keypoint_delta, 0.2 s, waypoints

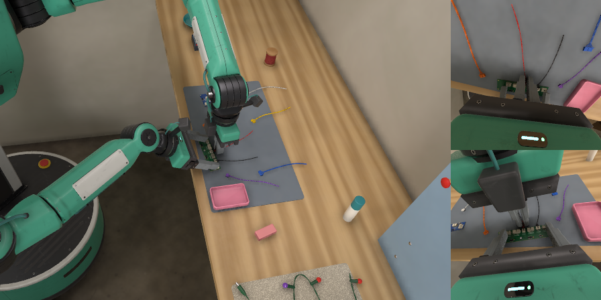R 42 854 647, 80 54 28, 33 0 -94, 85. L 71 853 663, -2 100 0, 34 0 -94, 5. Camera 870, 8 79 61, 99 -10 0

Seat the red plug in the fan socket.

R502507500498504498497504498 L499503501499500504502500495
